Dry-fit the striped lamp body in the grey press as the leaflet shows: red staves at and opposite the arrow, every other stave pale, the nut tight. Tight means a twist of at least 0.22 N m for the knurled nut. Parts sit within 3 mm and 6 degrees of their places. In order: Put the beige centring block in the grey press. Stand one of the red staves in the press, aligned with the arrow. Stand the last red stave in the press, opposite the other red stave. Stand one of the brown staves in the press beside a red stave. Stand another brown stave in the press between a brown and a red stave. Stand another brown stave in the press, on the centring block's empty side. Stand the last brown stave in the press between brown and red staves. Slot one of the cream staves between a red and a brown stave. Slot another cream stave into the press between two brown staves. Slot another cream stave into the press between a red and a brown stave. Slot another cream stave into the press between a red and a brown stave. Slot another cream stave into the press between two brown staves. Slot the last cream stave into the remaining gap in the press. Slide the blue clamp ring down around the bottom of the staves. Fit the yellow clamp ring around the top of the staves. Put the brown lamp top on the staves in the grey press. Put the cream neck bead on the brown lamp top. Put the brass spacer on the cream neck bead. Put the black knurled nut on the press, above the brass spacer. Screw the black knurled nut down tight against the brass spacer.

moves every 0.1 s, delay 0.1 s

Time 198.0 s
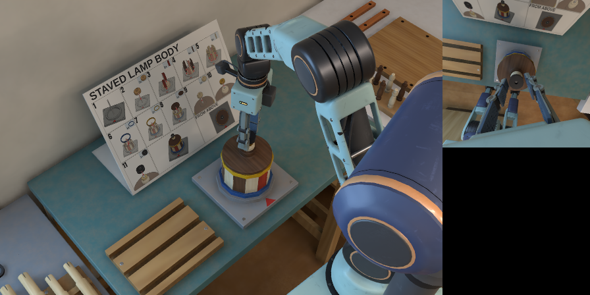C553 R517759461500600499540501592046e538638394

hold
hold
R500489500
R500476500
R500463499
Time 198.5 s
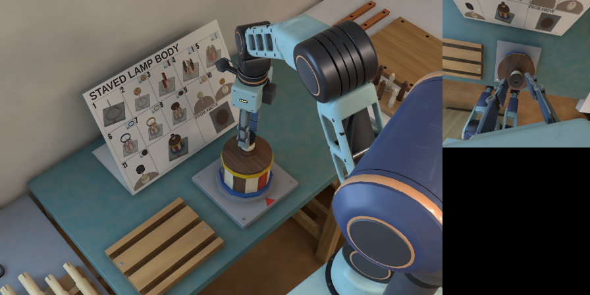C553 R517754461500600499540501592046e541636392

R500456499
R501460500
R501471500
R499483500
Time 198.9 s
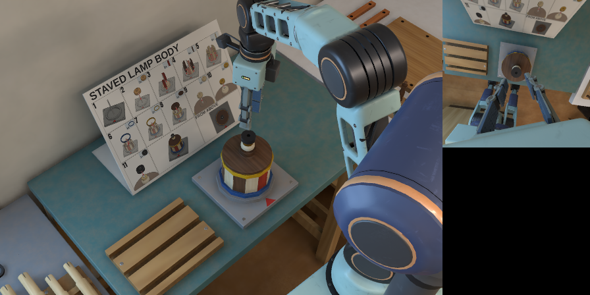C553 R517739461500600500540500592046e546633387

R499491500
R500497500
hold
hold
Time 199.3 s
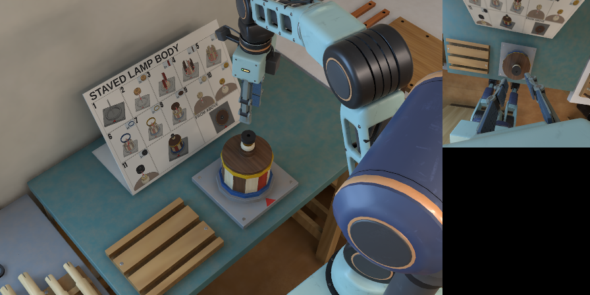C553 R517735461500600499540501592046e548633386

hold
hold
hold
hold
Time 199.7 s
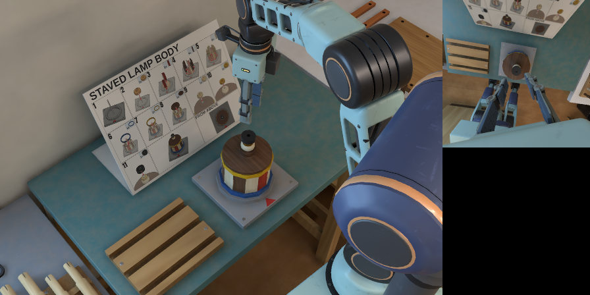C553 R517735461500600499540501592046e548633386

hold
hold
hold
hold
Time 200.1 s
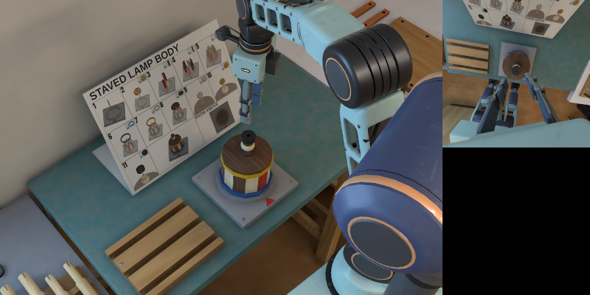C553 R517736461500600499540501592046e548633386

done
